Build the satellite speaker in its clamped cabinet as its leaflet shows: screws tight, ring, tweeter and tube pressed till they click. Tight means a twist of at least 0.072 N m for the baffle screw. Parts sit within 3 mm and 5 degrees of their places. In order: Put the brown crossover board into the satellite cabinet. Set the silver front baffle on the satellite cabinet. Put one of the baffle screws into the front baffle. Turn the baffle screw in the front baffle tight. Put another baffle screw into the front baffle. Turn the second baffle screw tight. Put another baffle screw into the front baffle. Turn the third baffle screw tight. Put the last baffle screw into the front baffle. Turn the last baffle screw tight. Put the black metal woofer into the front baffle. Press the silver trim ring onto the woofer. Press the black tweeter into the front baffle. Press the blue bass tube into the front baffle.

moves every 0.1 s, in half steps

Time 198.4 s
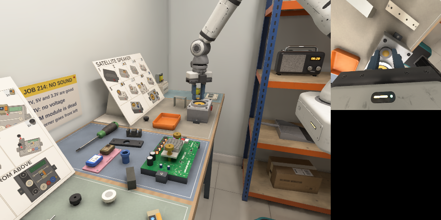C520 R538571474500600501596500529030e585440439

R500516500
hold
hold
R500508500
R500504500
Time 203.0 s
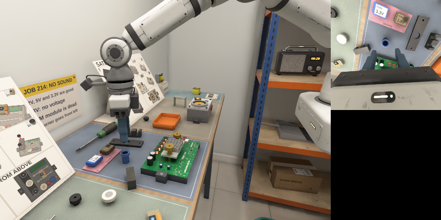C520 R470569375500600500490500600046e553468386

R492538488498492501500
R499520498
hold
hold
hold
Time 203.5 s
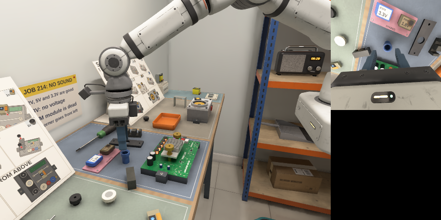C520 R469573375500600500488500599046e551472385

hold
hold
R500512504
R499524507
R498528505
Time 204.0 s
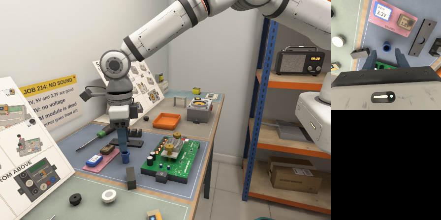C520 R469575375500600500488500599046e551473386

R499522503
R500510500
hold
R500500500
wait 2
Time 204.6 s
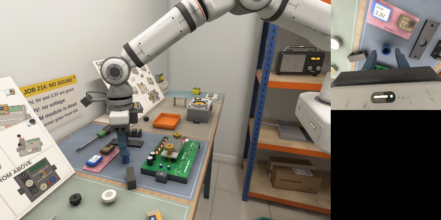C520 R469579376500600500488500599046e550475386

R502504499
R502508499
R500510500
R500508500
